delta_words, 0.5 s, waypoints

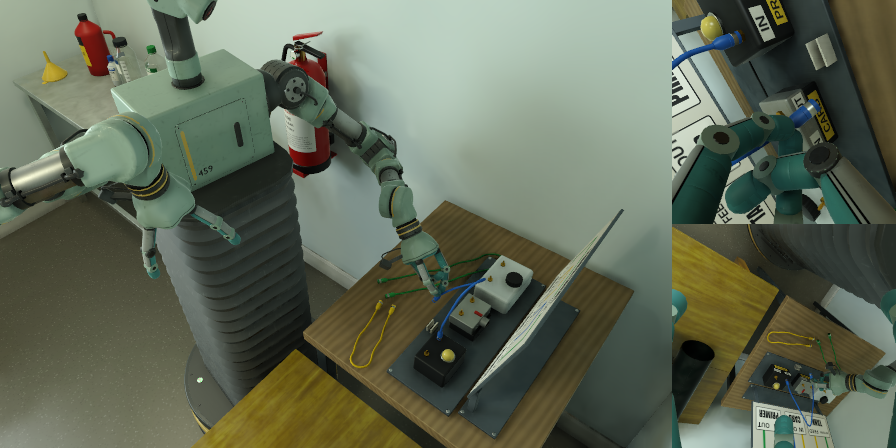R -280 613 627, 8 96 26, 61 -25 75, 142, tips 0 -82 147, 71 41 147, -71 41 147. L 203 984 790, 40 68 -61, -57 71 42, 11, tips 0 -29 102, 5 2 143, -6 2 143. Base. Camera 1890, -3 69 72, 100 4 0

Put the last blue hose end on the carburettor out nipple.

R right 0 tipaway 0 L right 26 up 25 near 17 tipnear 3 ccw 6 tipright 15 open 9t500500500i483503489m517502490 B500500500
